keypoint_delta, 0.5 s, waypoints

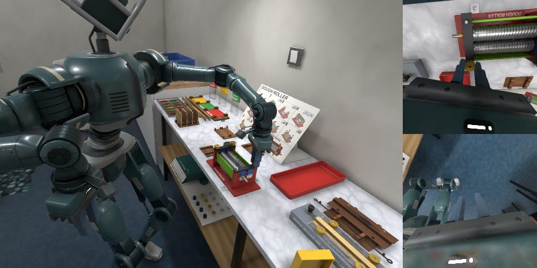R -237 423 332, 1 100 1, -16 1 -99, 25. L 229 481 680, 0 100 -1, -13 0 99, 22. Base. Camera 597, 2 48 88, 100 -4 0

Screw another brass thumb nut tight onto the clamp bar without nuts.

R500500500 L501500499523500470478500532 B500500500
